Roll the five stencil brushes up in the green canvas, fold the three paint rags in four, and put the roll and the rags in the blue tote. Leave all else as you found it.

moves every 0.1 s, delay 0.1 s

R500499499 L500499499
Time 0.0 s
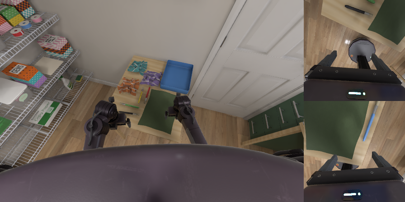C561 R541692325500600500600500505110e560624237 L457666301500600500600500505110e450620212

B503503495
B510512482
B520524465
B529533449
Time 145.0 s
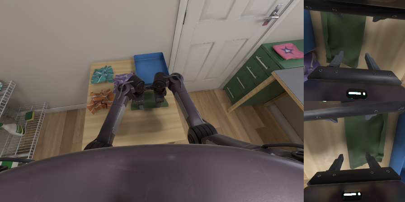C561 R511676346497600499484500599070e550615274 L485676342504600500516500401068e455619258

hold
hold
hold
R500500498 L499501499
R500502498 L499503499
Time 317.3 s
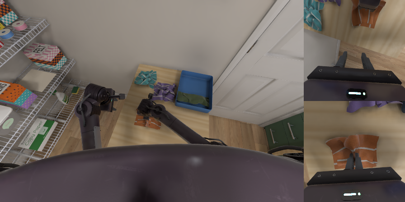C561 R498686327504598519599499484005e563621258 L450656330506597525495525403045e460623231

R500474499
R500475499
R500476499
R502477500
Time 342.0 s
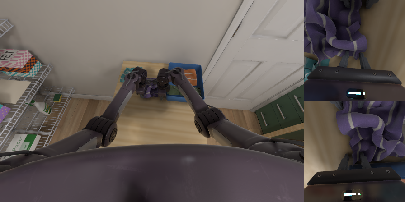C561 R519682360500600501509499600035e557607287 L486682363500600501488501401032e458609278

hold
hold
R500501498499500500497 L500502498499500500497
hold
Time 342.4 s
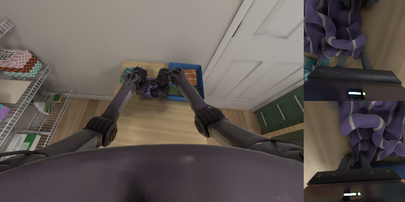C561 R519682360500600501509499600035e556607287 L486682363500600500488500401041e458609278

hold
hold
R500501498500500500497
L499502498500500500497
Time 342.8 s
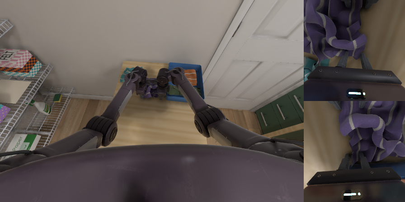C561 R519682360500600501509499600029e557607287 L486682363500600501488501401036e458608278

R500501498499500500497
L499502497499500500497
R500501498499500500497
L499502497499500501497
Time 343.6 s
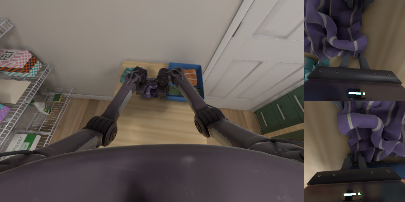C561 R519682360500600500509500600018e556607287 L486682363500600500488500401025e458608278

R500501498500500500497
L499502497500500500497
R500501498499500500497
L499502498499500500497
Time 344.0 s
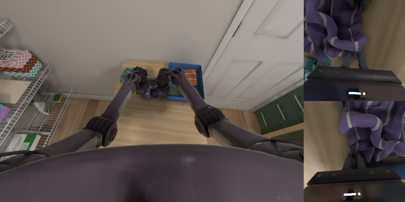C561 R519682360500600500509500600014e556607287 L486682363500600501488501401021e458609278

R500501498500500500497
R500501498500500500500 L499502498499500500497
R500502498499500500497
L499502497500500500497
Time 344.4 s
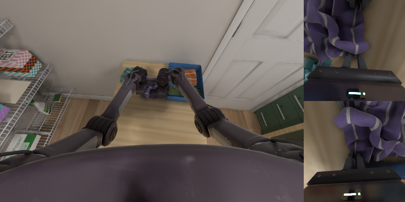C561 R518682360500600500509500600013e556607287 L486682363500600500487500401018e458608278

hold
R500501497500500500500 L499502497499500500497
hold
L500502498499500500497
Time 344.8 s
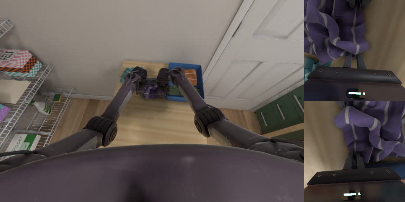C561 R518682360500600501509499600013e556607287 L486681363500600500487500401014e458608278

hold
L499502497500500500497
hold
hold
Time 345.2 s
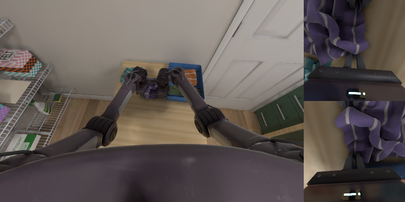C561 R518682360500600501509499600013e556607287 L486681363500600501487501401013e458609278

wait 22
R500501498500500500495 L499502497499500500495
L499501497
L499500498
R500500498 L500500498
hold
hold
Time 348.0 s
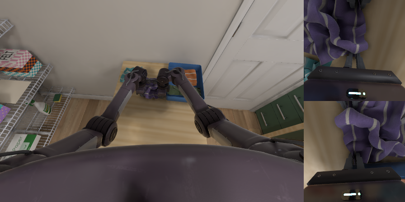C561 R519682360500600501509499600010e557607287 L486681363500600500487500401011e458608278

R500502498499500500497 L499501498500500500496
hold
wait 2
R501502497 L499501498
R500501497 L499500498
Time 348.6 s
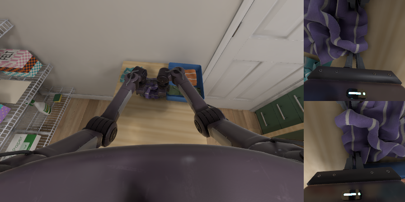C561 R518681360500600501509500600008e556607287 L486681363500600501487501401010e458609278

R500500497 L499499497499500500495
L499499497
R500500497 L499499497
R500499497 L499499497
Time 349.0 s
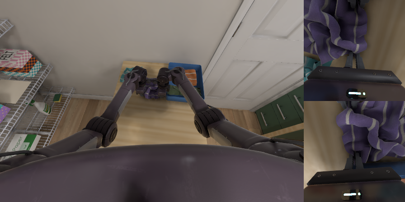C561 R518681359500600500509500600007e556607286 L486680363501600500487500401008e458609277

R500498497 L499498497
R500497496 L499498496
R500495497500500500495 L499498496
R500495498 L499496497
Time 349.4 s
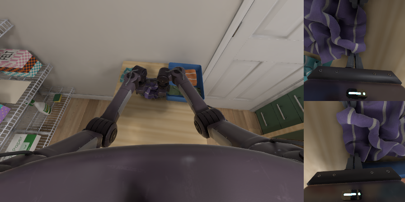C561 R519680358500600500509500600003e556608285 L486679362501600500487500401003e458609276

R499495498 L499495497
R499495497 L500495498
hold
hold
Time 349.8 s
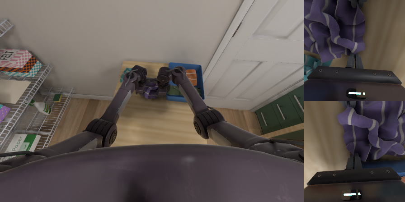C561 R519678358500600500509500600002e556608285 L486678361500600500487500401003e458610276

hold
Re498499500
Re495504494
Re493507490
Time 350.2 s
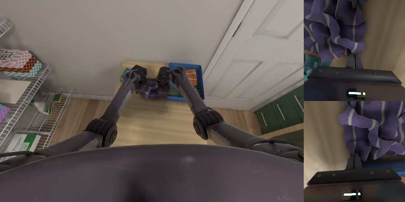C561 R518678358500600500509500600002e555609283 L486678361500600500487500401003e458610276

Re494507489
R500499499e494505491
Re495505492
Re495504492
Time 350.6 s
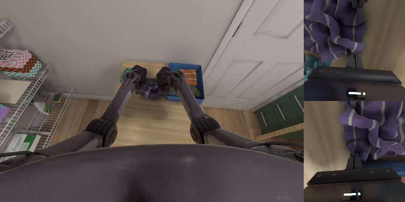C561 R519678358500600500509500600002e552613278 L486678361500600500487500401003e458610276

Re495503493
R500498497 L498498497
R500496495501500499500 L497496495501500500500
R500494492 L495494492502499500500
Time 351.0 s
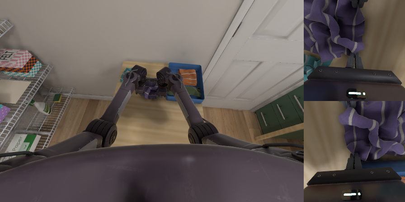C561 R518677357500600501509499600002e551615274 L485677360501600501488501401003e457611275

R500491489502500500500 L493492488
R500489486503500500500 L491490486502499500500
R500488484 L490488484503499500500
R500488483502500500500 L490488483
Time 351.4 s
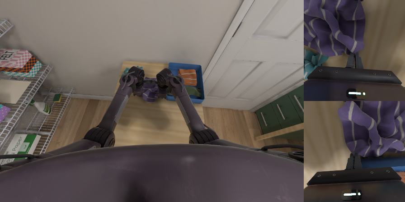C561 R519673351500600504509496600002e552618267 L481672354501600504489504401003e455616267

R500488483503500500500 L490489483502500500500
R501487481503500499500 L491488482503499500500
R503485477503500499500 L491486478504499500500
R504484474504500500500 L490484475504499499500
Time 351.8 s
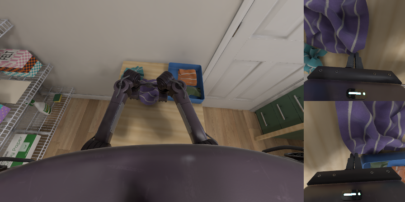C561 R519668344501600508509492599002e553621257 L478668347501600508490508401003e452620256

R505483471505500500500 L489483473505499499500
R505484472505500499500 L491483474505500500500
R505486475504500499500 L492485476504500500500
R504489481503500500500 L493489482
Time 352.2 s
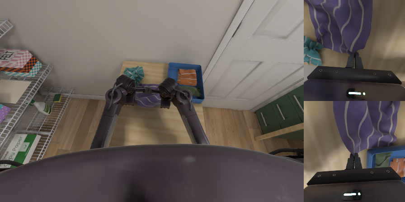C561 R521661333501599516509484598002e557623245 L474661337502599516491516402003e450623243

R503492487502500500500 L495492488502500500500
R501495493 L498495494
L499499497
L500500499
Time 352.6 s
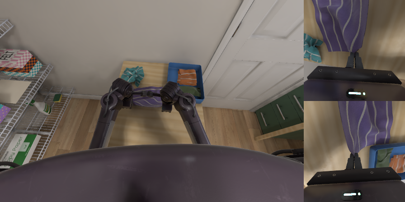C561 R522659329501598517509483598002e558624242 L473659333502598517491517402003e449624239

hold
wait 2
R501500499
L500499499
hold
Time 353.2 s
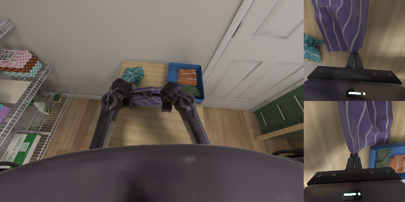C561 R522659329501598517509483598002e559624242 L473659333502599517491517402003e449624239

hold
hold
R500497499e503497502 L500497499e498497501
R500491499e503491502 L500490499e498491501
R500483499e501484502 L500483499e500484501
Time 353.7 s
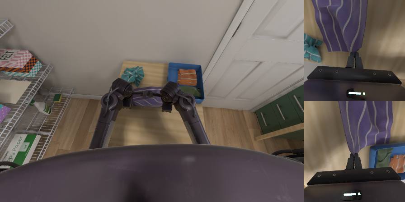C561 R522659329502599517509483598002e559623241 L473659333502599517491517402003e448623239

R500476499e499480502 L500477499e501480502
R500473499e497479502 L500473499e502479502
R500476499e498479502 L500475499e502479502
R500479499e500479502 L500479499e500479501
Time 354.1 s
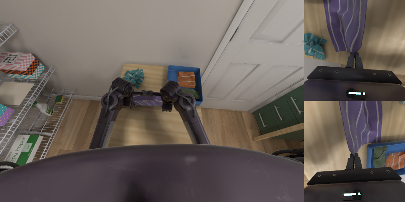C561 R522657329501599517509483598002e558622241 L473657333502598517491517402003e449622239

R500479500e500479502 L500479499e500479501
R500479499e500479502 L500479499e500479501
R500479499e500479502 L500479499e500479502
R500481499e501480502 L500482499e500479501
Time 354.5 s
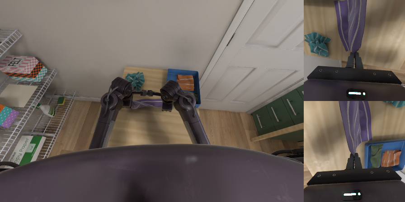C561 R522657329501599517509483598002e558624241 L473657333502599517491517402003e449624239

R500487499e503481502 L500486499e499481501
R500494499e503489502 Le499489501
Re501497501
hold
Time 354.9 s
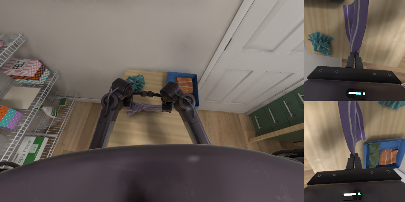C561 R522659329502599517509483598002e560624242 L472659333501599517491517402003e448624239

hold
hold
hold
hold
hold
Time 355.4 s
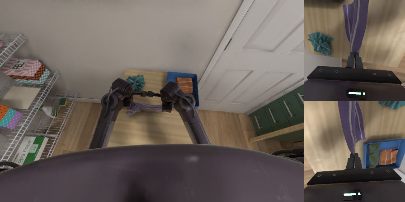C561 R522659329501599517509483598002e559624241 L473659333502599517491517402003e449624238

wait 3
Re508500502
hold
Re510500502
hold
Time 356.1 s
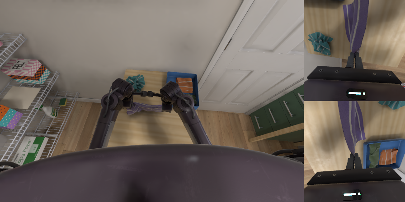C561 R522659329501599517509483598002e563624242 L473659333502599517491517402003e449624238

Re510499503
R500497497501500500500 L500497497501500500500
R501494494503500499500 L499494494502500500500
R501490489504500499500 L499490490504499499500
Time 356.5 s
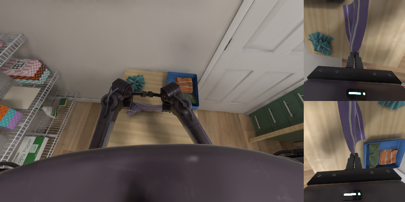C561 R523657327502598520508480598002e567623241 L472657331502598519491519402003e448624237

R501487486505500500500 L499487487505499499500
R501484484505500500500 L498484485506500500500
R501482483506500499500 L497482484506500500500
R502481482507500499500 L497482483507500499500
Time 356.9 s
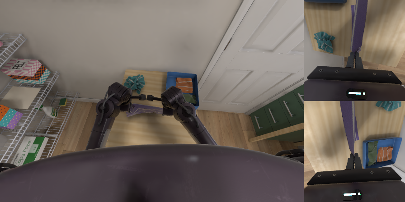C561 R523651322502596527508473596002e576622239 L472651326502596527492527404003e444623229

R502481481507500499500 L498481482507500499500
R501481481507500499500 L499481482507500499500
R501482483507500499500 L498482483507500499500
R501485485505500500500 L498484485506500500500
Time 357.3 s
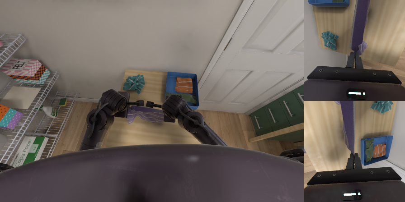C561 R524643314504593538508462592002e590617241 L471643319503593537492537408003e437621220

R501487487504500500500 L498487487504500500500
R500490490503500500500e517491511 L498491491503500499500
R500494494502500500500e513493511 L499494495
R500497497501500500500e505497505 L500497497501500500500
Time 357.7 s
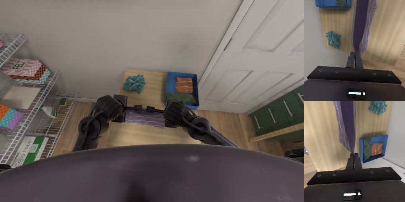C561 R524639310504591542508458590002e598613244 L470639315504591542493542410003e432620216

Re501499501
hold
hold
hold
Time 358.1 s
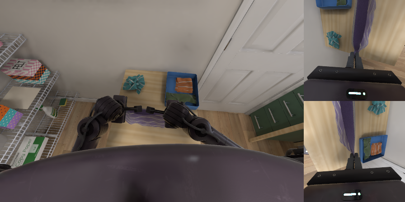C561 R524639310504591542508458590002e598613245 L470639315504591542492542410003e431619216

hold
hold
hold
hold
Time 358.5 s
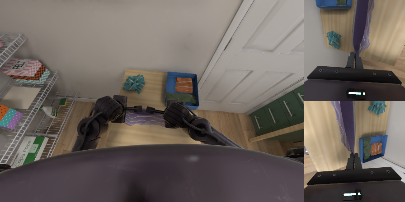C561 R524639310504591542508458590002e598613245 L470639315504591542492542410003e431620216

hold
hold
hold
hold
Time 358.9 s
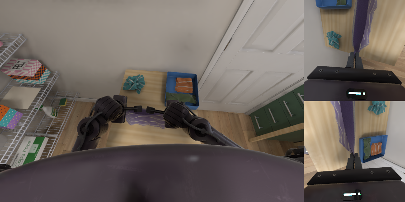C561 R524639310504591542508458590002e598613245 L470639315504591542492542410003e431620216

hold
hold
hold
hold
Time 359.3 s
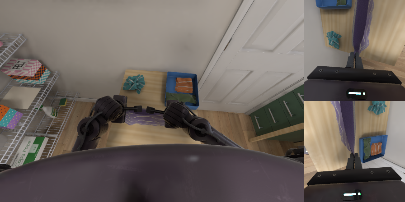C561 R524639310504591542508458590002e598613245 L470639315504591542492542410003e431620216

hold
hold
hold
hold
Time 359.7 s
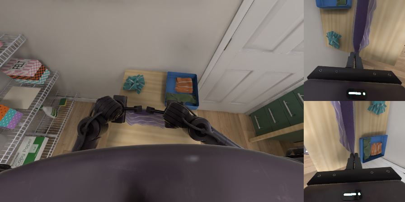C561 R524639310504591542508458590002e598613245 L470639315504591542492542410003e431620216

hold
hold
hold
hold
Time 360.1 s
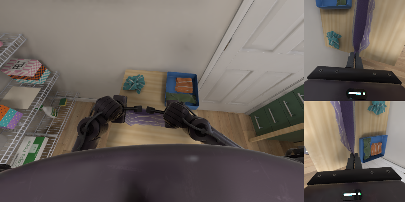C561 R524639310504591542508458590002e598613245 L470639315504591542492542410003e431620216

hold
hold
hold
hold
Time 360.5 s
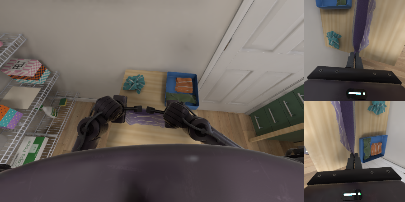C561 R524639310504591542508458590002e598613245 L470639315504591542492542410003e431620216

hold
hold
hold
hold
hold
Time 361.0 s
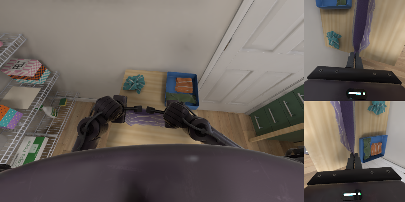C561 R524639310504591542508458590002e598613245 L470639315504591542492542410003e431620216

hold
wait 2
R501500498 L500501498
L500502498
R502500497 L500504497
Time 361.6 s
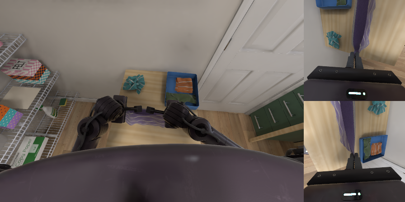C561 R524639310504591542508458590002e598613244 L470639315504591542492542410003e431619216

R503501495 L500505496
R503501495 L500507495
R503502495 L500508496
R503502496 L500509497
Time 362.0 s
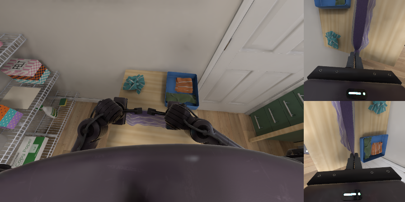C561 R525640309504591542508458590002e600611243 L470642314504591542492542410003e427618215

R502503498 L500509498
R501506502 L500510500
R501509505 L500511504
R501512507 L501511508
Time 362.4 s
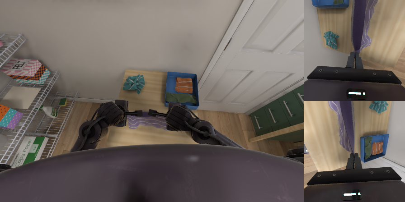C561 R526642309504591542508458590002e601611243 L470647314504591542492542410003e424617216

R501514510 L501512510
R501514512 L501514512
R501514512 L501514513500500500500
R501515514499500500500 L502515514499500500500
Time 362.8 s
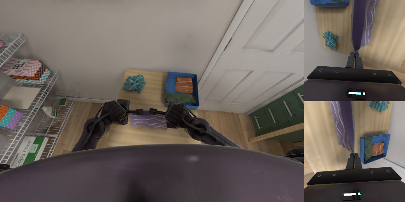C561 R527649315504591542508458590002e599612242 L471653320504591542492542410003e424619220

R502516516498500500500 L502515516498500500500
R502516518497500500500 L502516517497500500500
R502516519497500500500 L502516518496500500500
R502516518497500500500 L501516519497500500500
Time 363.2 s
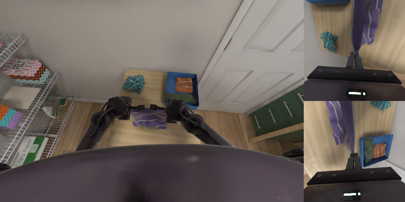C561 R527656322504592538508462592002e589618239 L472660327504592538492538408003e431622227

R502515518497500500500 L501516518497500501500
R502515517498500501500 L501515517497500501500
R502516516498500501500 L502515516497500500500
R502516517497500500500 L502516517498500500500
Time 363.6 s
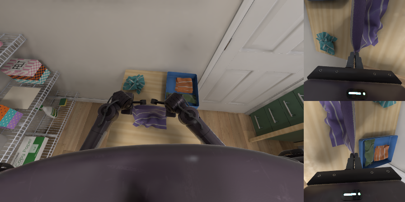C561 R528663330503594534508466594002e580621240 L472667335503594533492533406003e436623235

R502516518497500500500 L502517518498500500500
R501516518498500500500 L501517518497500500500
R501516517498500500500 L501516517497500500500
R502514516498500500500 L501514515498500501500
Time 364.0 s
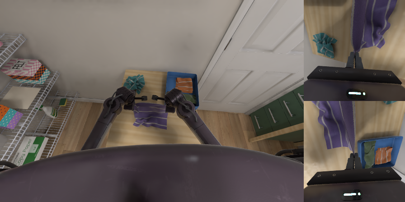C561 R529671338503596529508470595002e573622245 L473675343503596529492529405003e439623244

R502512513498500501500 L502512513498500501500
R502509509 L501508509
R500505505499500500500 L500504505
L500502501500500500500
